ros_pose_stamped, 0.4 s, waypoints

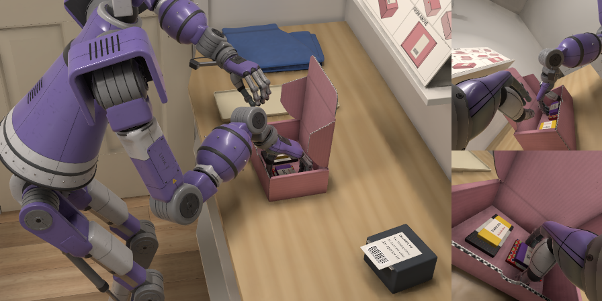R 475 -39 767, 2 -6 -100, 100 6 1, 72, tips 13 2 124, 20 90 125, 4 89 125, -13 91 122. L 420 115 901, 32 -56 -77, -38 67 -64, 16, tips 15 -31 125, 21 -63 126, 4 -62 125, -12 -63 121. Base. Camera 56 -1505 2023, 14 78 -61, 99 -17 0
right_pose: {position: {x: 0.4754, y: -0.0390, z: 0.7667}, orientation: {x: 0.684, y: 0.729, z: -0.018, w: 0.028}}
right_gripper: {position: 0.0724}
right_thumb: {thumb_x: 0.0134, thumb_y: 0.0022, thumb_z: 0.1238}
right_index: {index_x: 0.0204, index_y: 0.0898, index_z: 0.1252}
right_middle: {middle_x: 0.0038, middle_y: 0.0895, middle_z: 0.1251}
right_ring: {ring_x: -0.0125, ring_y: 0.0911, ring_z: 0.1219}
left_pose: {position: {x: 0.4204, y: 0.1148, z: 0.9011}, orientation: {x: -0.242, y: 0.908, z: -0.329, w: 0.089}}
left_gripper: {position: 0.0164}
left_thumb: {thumb_x: 0.0151, thumb_y: -0.0310, thumb_z: 0.1248}
left_index: {index_x: 0.0211, index_y: -0.0628, index_z: 0.1258}
left_middle: {middle_x: 0.0041, middle_y: -0.0621, middle_z: 0.1251}
left_ring: {ring_x: -0.0125, ring_y: -0.0628, ring_z: 0.1214}
base: {forward: 0.0000, left: 0.0000, turn_left: 0.000}

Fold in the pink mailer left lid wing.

right_pose: {position: {x: 0.4734, y: -0.0404, z: 0.7564}, orientation: {x: 0.684, y: 0.729, z: -0.025, w: 0.026}}
right_gripper: {position: 0.0697}
right_thumb: {thumb_x: 0.0153, thumb_y: 0.0053, thumb_z: 0.1248}
right_index: {index_x: 0.0214, index_y: 0.0898, index_z: 0.1252}
right_middle: {middle_x: 0.0038, middle_y: 0.0892, middle_z: 0.1251}
right_ring: {ring_x: -0.0125, ring_y: 0.0906, ring_z: 0.1219}
left_pose: {position: {x: 0.4235, y: 0.1151, z: 0.9002}, orientation: {x: -0.241, y: 0.908, z: -0.330, w: 0.088}}
left_gripper: {position: 0.0170}
left_thumb: {thumb_x: 0.0151, thumb_y: -0.0309, thumb_z: 0.1245}
left_index: {index_x: 0.0209, index_y: -0.0622, index_z: 0.1256}
left_middle: {middle_x: 0.0041, middle_y: -0.0619, middle_z: 0.1251}
left_ring: {ring_x: -0.0125, ring_y: -0.0627, ring_z: 0.1215}
base: {forward: -0.0001, left: 0.0000, turn_left: 0.000}
